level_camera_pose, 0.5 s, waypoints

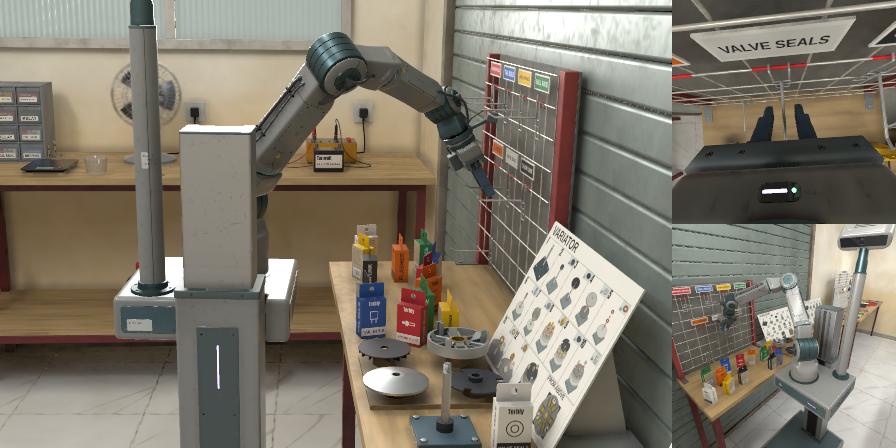R 352 407 1969, 50 86 3, 6 0 -100, 30. Base. Camera 674, 0 24 97, 100 -1 0
R588602742550586503506500400030 B500500500

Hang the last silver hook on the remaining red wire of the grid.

R577603743
